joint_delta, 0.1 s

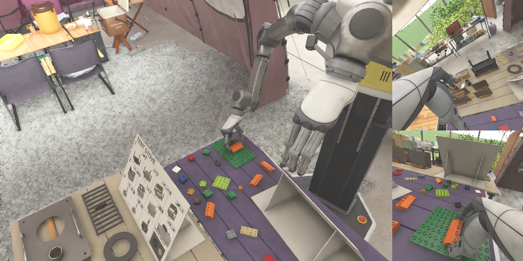R joints -37 49 -23 99 -27 -3 99, 272 -411 31, 11 40 -91, 96 -27 0, 39, tips 12 12 134, 17 86 136, 7 48 68, -11 47 60. L joints 91 44 -59 109 67 -97 80, 659 45 624, 0 0 -100, -100 0 0, 104, tips 9 10 133, 25 -112 135, 7 -113 135, -11 -113 131. Torso joints 840. Base. Camera 1090 192 1057, -51 -54 -67, -68 73 -7

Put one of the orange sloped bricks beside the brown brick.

R499495502496500504497485t502518498i501482497m500500500r500499500 B500500500
